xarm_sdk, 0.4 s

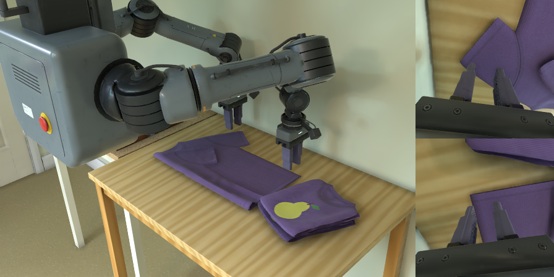R 534 -219 56, 0 0 -100, -100 -1 0, 30. L 603 92 56, 0 0 -100, -100 0 0, 32. Base. Camera -406 -935 777, 57 67 -47, 74 -67 -5
right.set_servo_cartesian([534.3, -219.2, 56.4, 179.8, -0.1, -89.5])
right.set_gripper_position(275)
left.set_servo_cartesian([602.8, 91.8, 56.3, -180.0, 0.1, -89.8])
left.set_gripper_position(293)
base.move(0.0, 0.0, 0.0)

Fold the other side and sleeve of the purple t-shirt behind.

right.set_servo_cartesian([535.5, -219.1, 54.0, 179.9, -0.1, -89.5])
left.set_servo_cartesian([605.5, 91.8, 54.2, -179.9, 0.1, -89.8])
